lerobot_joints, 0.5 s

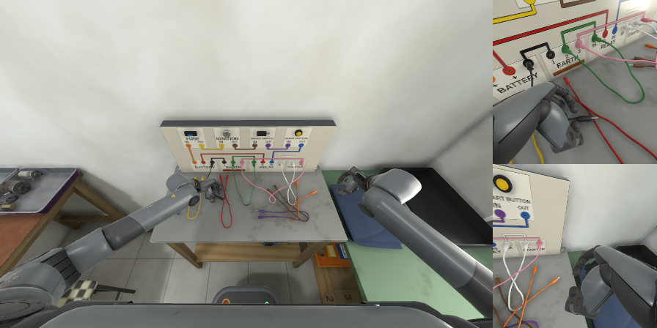R joints -19 61 -5 129 31 -61 79, 475 -351 168, 12 35 -93, 82 -56 -10, 11, tips 18 27 107, 26 65 109, 6 44 75, -13 40 67. L joints 17 47 -47 99 46 -41 42, 525 138 14, -21 -38 -90, -97 19 15, 5, tips 18 -31 107, 25 -61 108, 6 -44 75, -13 -40 66. Torso joints 746. Base. Head 0 49. Camera 128 0 699, 66 0 -75, 0 -100 0
{"right_j1.pos": -19.3, "right_j2.pos": 61.1, "right_j3.pos": -4.6, "right_j4.pos": 129.5, "right_j5.pos": 30.5, "right_j6.pos": -60.7, "right_j7.pos": 79.1, "right_grip.pos": 11, "right_thumb_x.pos": 17.7, "right_thumb_y.pos": 27.0, "right_thumb_z.pos": 107.3, "right_index_x.pos": 25.6, "right_index_y.pos": 65.2, "right_index_z.pos": 108.9, "right_middle_x.pos": 5.6, "right_middle_y.pos": 43.5, "right_middle_z.pos": 74.9, "right_ring_x.pos": -13.1, "right_ring_y.pos": 40.0, "right_ring_z.pos": 66.8, "left_j1.pos": 17.0, "left_j2.pos": 46.9, "left_j3.pos": -47.0, "left_j4.pos": 99.5, "left_j5.pos": 46.3, "left_j6.pos": -41.2, "left_j7.pos": 41.5, "left_grip.pos": 6, "left_thumb_x.pos": 17.6, "left_thumb_y.pos": -30.6, "left_thumb_z.pos": 107.0, "left_index_x.pos": 25.3, "left_index_y.pos": -61.4, "left_index_z.pos": 108.4, "left_middle_x.pos": 5.6, "left_middle_y.pos": -43.7, "left_middle_z.pos": 74.6, "left_ring_x.pos": -13.1, "left_ring_y.pos": -40.4, "left_ring_z.pos": 65.7, "t1.pos": 746.3, "forward.pos": 0.0, "left.pos": 0.0, "turn_left.pos": 0.0, "pan.pos": 0.1, "tilt.pos": 48.7}

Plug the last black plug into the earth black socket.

{"right_j1.pos": -19.1, "right_j2.pos": 61.1, "right_j3.pos": -4.7, "right_j4.pos": 129.3, "right_j5.pos": 30.6, "right_j6.pos": -60.8, "right_j7.pos": 79.1, "right_grip.pos": 11, "right_thumb_x.pos": 17.7, "right_thumb_y.pos": 26.9, "right_thumb_z.pos": 107.3, "right_index_x.pos": 25.4, "right_index_y.pos": 65.4, "right_index_z.pos": 108.5, "right_middle_x.pos": 5.6, "right_middle_y.pos": 44.1, "right_middle_z.pos": 75.7, "right_ring_x.pos": -13.3, "right_ring_y.pos": 39.9, "right_ring_z.pos": 66.5, "left_j1.pos": 17.5, "left_j2.pos": 44.6, "left_j3.pos": -48.1, "left_j4.pos": 95.3, "left_j5.pos": 46.1, "left_j6.pos": -39.1, "left_j7.pos": 40.0, "left_grip.pos": 4, "left_thumb_x.pos": 17.5, "left_thumb_y.pos": -31.8, "left_thumb_z.pos": 106.5, "left_index_x.pos": 25.1, "left_index_y.pos": -60.4, "left_index_z.pos": 108.7, "left_middle_x.pos": 5.6, "left_middle_y.pos": -43.4, "left_middle_z.pos": 75.2, "left_ring_x.pos": -13.1, "left_ring_y.pos": -40.3, "left_ring_z.pos": 67.2, "t1.pos": 746.3, "forward.pos": 0.0, "left.pos": 0.0, "turn_left.pos": 0.0, "pan.pos": 0.2, "tilt.pos": 48.7}
